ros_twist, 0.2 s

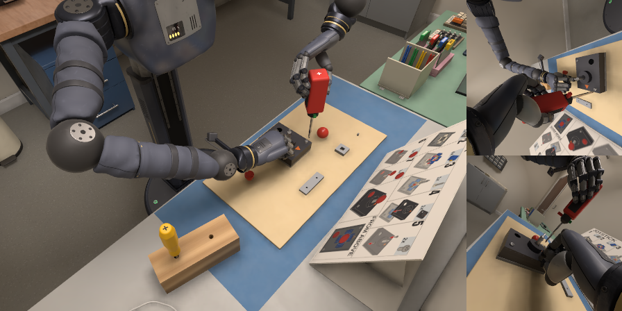R 475 23 901, 12 58 -81, 17 79 59, 0, tips 21 44 80, 17 48 125, 7 43 74, -10 40 67, -22 39 60. L 492 102 1071, 58 -42 -70, 64 76 7, 37, tips 13 -18 125, 21 -70 126, 4 -70 125, -13 -70 121, -28 -69 110. Base. Camera 819 -462 1585, -48 42 -77, 70 71 -5

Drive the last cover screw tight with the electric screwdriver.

right_twist: {linear: {x: 0.000, y: 0.000, z: 0.000}, angular: {x: 0.00, y: 0.00, z: 0.00}}
right_gripper: {position: 0.001}
right_thumb: {thumb_x: 0.000, thumb_y: 0.000, thumb_z: 0.000}
right_index: {index_x: 0.000, index_y: 0.000, index_z: 0.000}
right_middle: {middle_x: 0.000, middle_y: 0.000, middle_z: 0.000}
right_ring: {ring_x: 0.000, ring_y: 0.000, ring_z: 0.000}
right_little: {little_x: 0.000, little_y: 0.000, little_z: 0.000}
left_twist: {linear: {x: 0.000, y: 0.000, z: 0.000}, angular: {x: 0.00, y: 0.00, z: 0.00}}
left_gripper: {position: 0.022}
left_thumb: {thumb_x: 0.005, thumb_y: 0.000, thumb_z: 0.000}
left_index: {index_x: 0.000, index_y: 0.000, index_z: 0.000}
left_middle: {middle_x: -0.003, middle_y: -0.010, middle_z: 0.000}
left_ring: {ring_x: -0.001, ring_y: -0.006, ring_z: 0.003}
left_little: {little_x: 0.000, little_y: 0.000, little_z: 0.000}
cmd_vel: {linear: {x: 0.000, y: 0.000}, angular: {z: 0.00}}
